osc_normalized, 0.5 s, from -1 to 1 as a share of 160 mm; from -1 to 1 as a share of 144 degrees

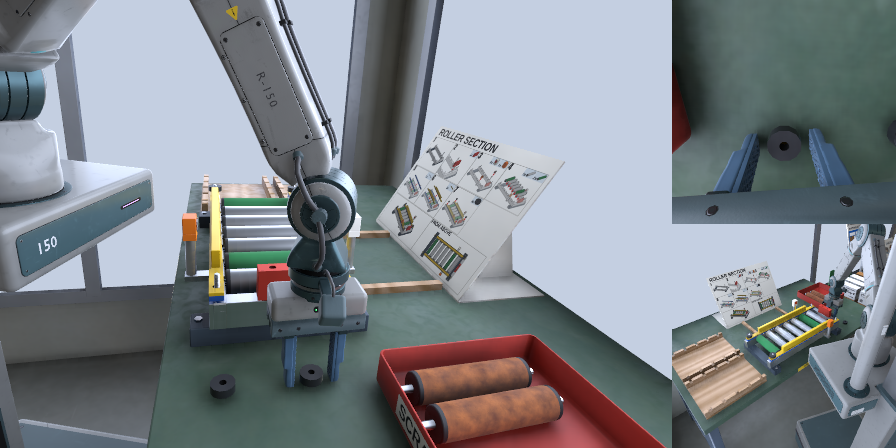R 554 -120 9, 1 0 -100, -93 -38 -1, 46. Base. Camera 601 -544 367, -7 94 -34, 99 11 9

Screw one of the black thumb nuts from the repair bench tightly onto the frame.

[0.002, 0.001, -0.004, 0.000, 0.000, 0.000, 0.62, 0.000, 0.000, 0.000]
